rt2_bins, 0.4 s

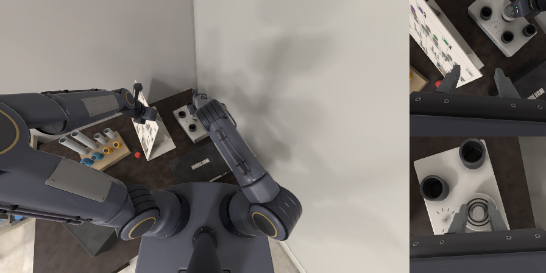R 680 65 114, 39 17 -91, 39 -92 0, 35. L 449 249 335, 41 -10 -91, -22 -98 0, 61. Base. Head 0 59. Camera 41 2 847, 52 0 -86, 0 -100 0

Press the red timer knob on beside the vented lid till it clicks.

0 127 127 136 128 128 128 175 125 135 126 128 128 128 133 128 128 128 128 128
